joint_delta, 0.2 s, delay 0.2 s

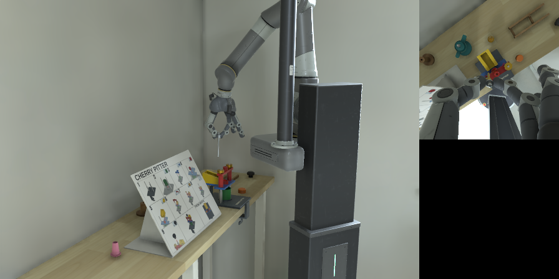R joints -79 -2 -48 138 -24 36 119, 413 172 313, 25 3 -97, 7 -100 -1, 10, tips 0 -17 175, 30 98 176, 0 16 178, -30 104 173. Torso joints 928. Base. Camera -1246 993 654, 89 -42 -19, -43 -90 0

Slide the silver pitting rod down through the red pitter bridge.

R525533515533462471716490t500513494i500500500m500480491r500500500 B500500500
